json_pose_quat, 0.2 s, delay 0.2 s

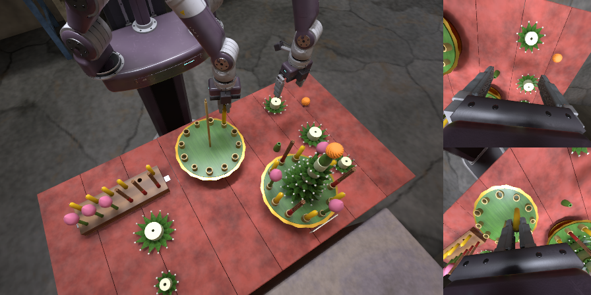R 345 103 1023, 0 0 -100, 42 91 0, 15. L 374 365 1004, 0 0 -100, 0 100 0, 94. Base. Camera 766 -149 1662, -40 23 -89, 50 86 0
{"right": {"position": [0.345, 0.103, 1.023], "rotation": [0.000, 0.218, 0.976, -0.001], "gripper": 0.015}, "left": {"position": [0.374, 0.365, 1.004], "rotation": [0.001, 0.000, -1.000, 0.000], "gripper": 0.094}, "base": [0.000, 0.000, 0.000]}

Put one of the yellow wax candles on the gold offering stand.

{"right": {"position": [0.375, 0.136, 1.003], "rotation": [0.003, 0.178, 0.984, 0.001], "gripper": 0.000}, "left": {"position": [0.373, 0.365, 1.004]}}
